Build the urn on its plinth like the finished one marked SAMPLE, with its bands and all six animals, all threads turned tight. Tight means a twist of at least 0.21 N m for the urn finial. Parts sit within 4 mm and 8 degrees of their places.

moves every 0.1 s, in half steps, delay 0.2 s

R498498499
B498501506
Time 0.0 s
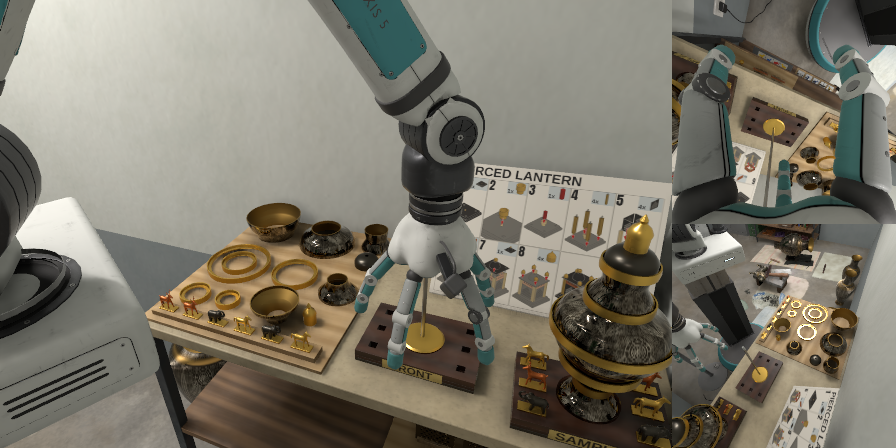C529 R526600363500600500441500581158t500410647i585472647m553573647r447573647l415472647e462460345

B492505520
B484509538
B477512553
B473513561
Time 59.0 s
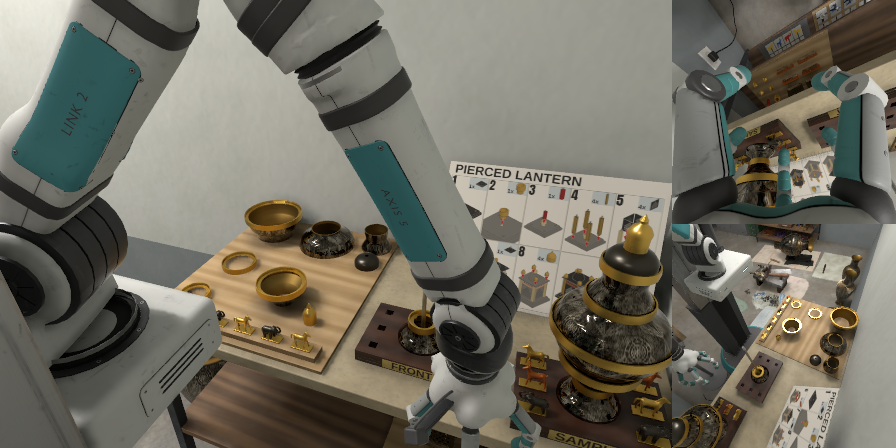C529 R540636347514597522526475593099t500435647i552483646m532544646r468544646l448483646e477490341

R502502481t500501500i506498500m503505500r497505500l494498500
hold
Rt500499500r499502500
Ri501500500
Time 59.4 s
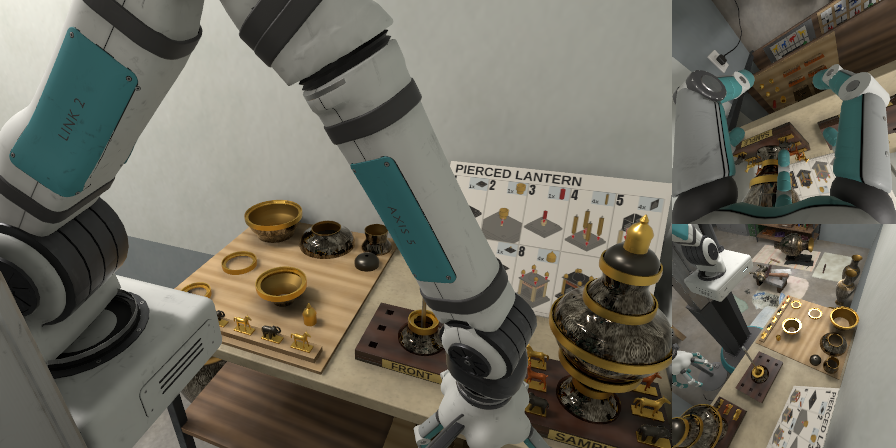C529 R541637342515597521527475593115t500434647i562480647m538553647r462553647l438480647e477491338

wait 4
R499500503
hold
hold
hold
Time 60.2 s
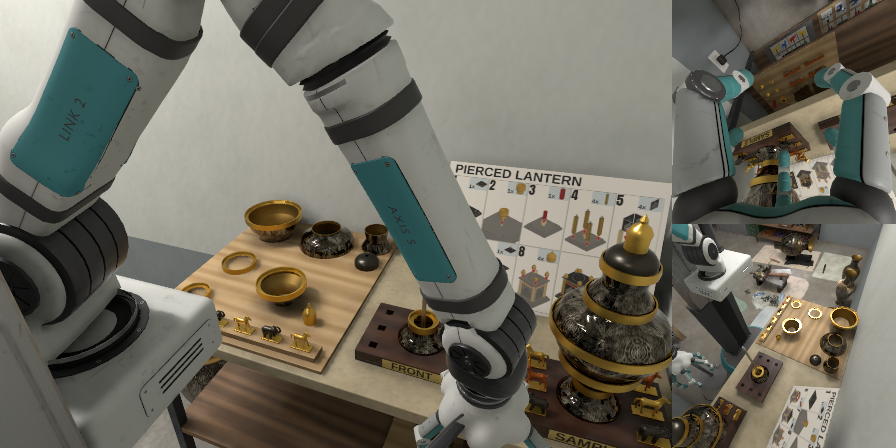C529 R541637342515597521527476593115t500434647i563480647m539553647r461553647l437479647e477491339

R487498510498498501500t500504500i497501500m498498500r502497500l503501500
R476498525496498502500t500507500i494502500m496495500r504494500l507502500
R463496540495496503500t500510500i491503500m494492500r506492500l510503500
R453496551493494503500t500509500i489503500m494491500r507491500l511504500
R443496562491494504500i489504500m493490500r507490500l511504500
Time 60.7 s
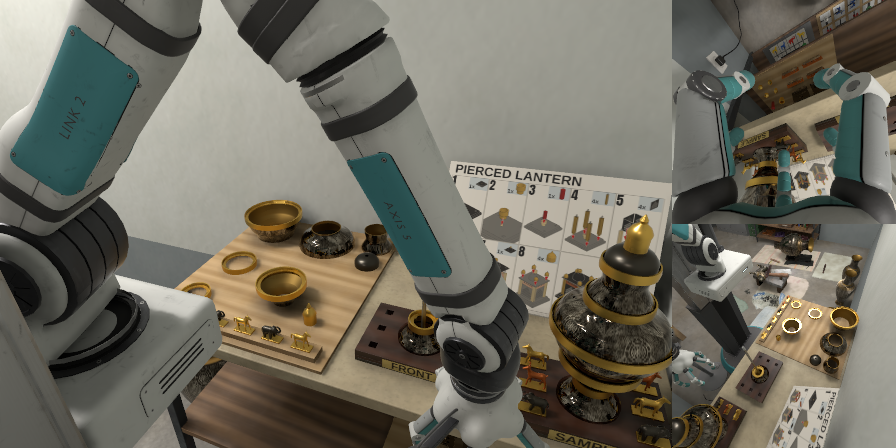C529 R538637346513597520527477594107t500439647i559481647m536550647r464550647l441481647e476489342

R437496568491494504500t500507500i489504500m493490500r507490500l511504500
R436494570491492504500t500508500i489504500m493490500r507490500l511504500
R436494570491492504500t500510500i488504500m493490500r507490500l512504500
R434494571493494503500t500511500i488504500m493490500r507490500l512504500
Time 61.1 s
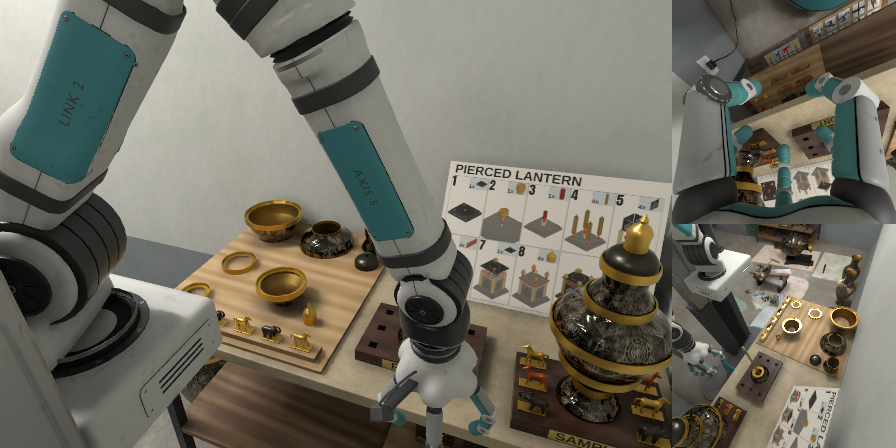C529 R526636359510599514523484596083t500448647i547485647m529539647r472539647l454485647e470485350

R433496569494496505500t500512500i488504500m493490500r507490500l512504500
R435498568495496504500t500512500i488503500m493490500r507490500l511504500
R438500569495496504500t500511500i492502500m496495500r504494500l507502500
R436498570495496504500t500510500i494502500m496495500r503495500l505502500
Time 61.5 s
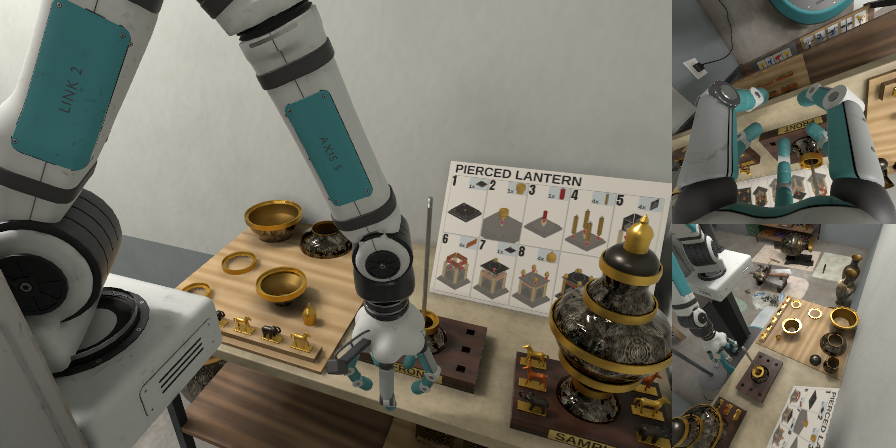C529 R512635374506599508519491598056t500462647i534489647m521528647r480528647l467489647e463482359

R436496570495496504500t500505500i496502500m497496500r502497500l504501500
R436492570497496504500t500502499i495502498m497496498r503497498l504501498
R437490568497496504500t500508496i487504494m492489494r508489494l513504494
R436488566497496504500t500502500i499500500m500499500r501499500l501500500
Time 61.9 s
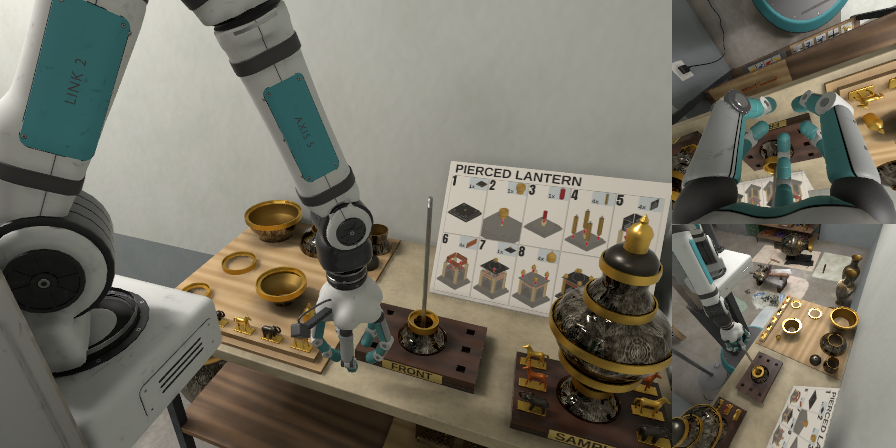C529 R498635389504600504516495599039t500472647i526492647m516522647r484522647l474492647e456480367

R440490564497496504500m501502501
R449494555497496504500
R459502544497498504500i503499501
R472512529
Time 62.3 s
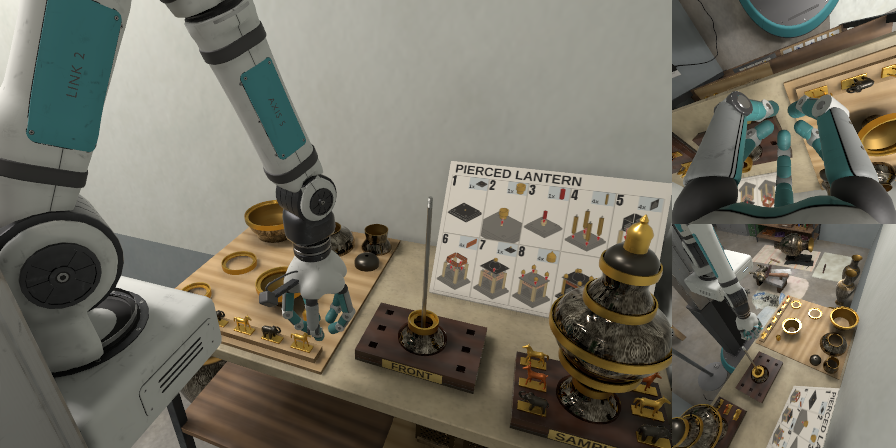C529 R485633403502600501513499599033t500475646i523493646m514519646r486519646l477492646e450479373

R484520517
R494524505501500502500
R498524501
R501516497
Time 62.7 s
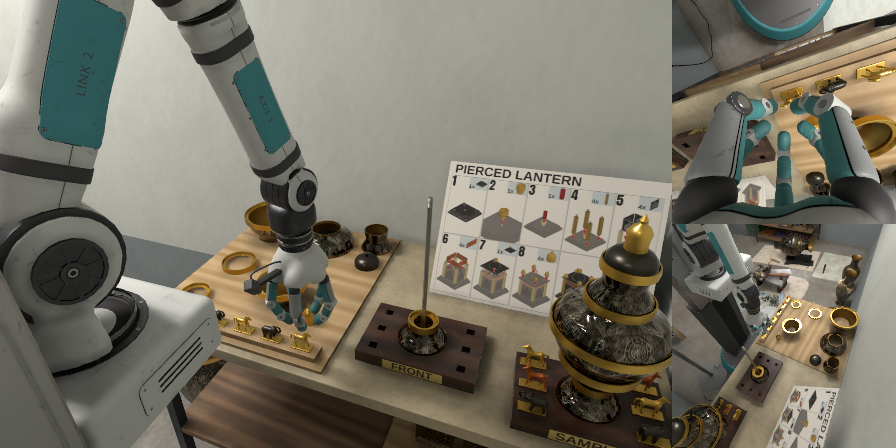C529 R480636409501600500512500599035t500474647i524492647m515521646r485520646l476492647e451482378

R501504497
hold
hold
hold
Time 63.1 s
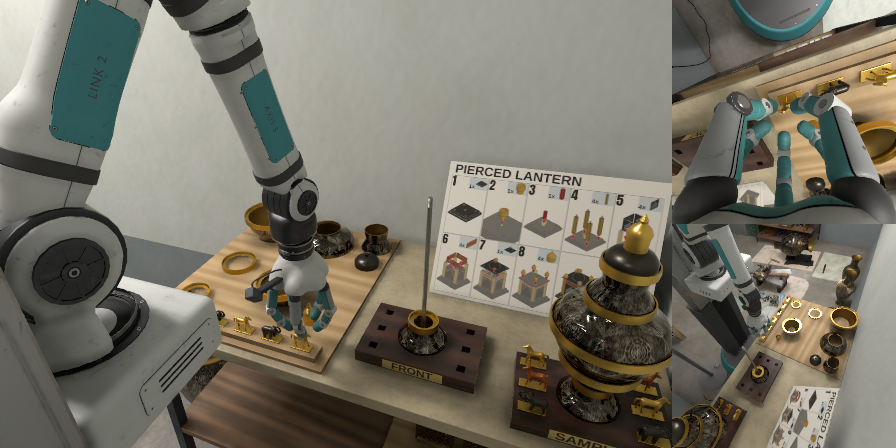C529 R480639409500600500512500599035t500474647i525492647m515521646r485520646l476492647e452483380

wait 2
R503500496
hold
R501498497
hold
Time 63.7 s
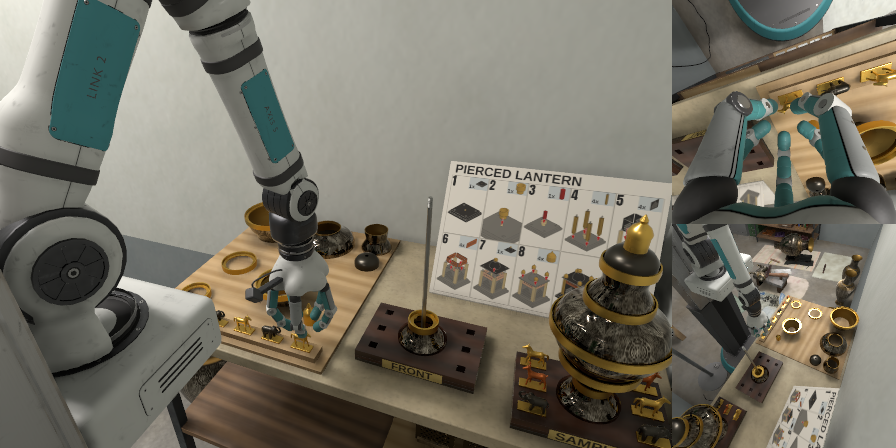C529 R480639409500600500512500599035t500474647i525492647m515521646r485520646l476492647e453483380

hold
R499516498
R497532499500502500500
R498538501
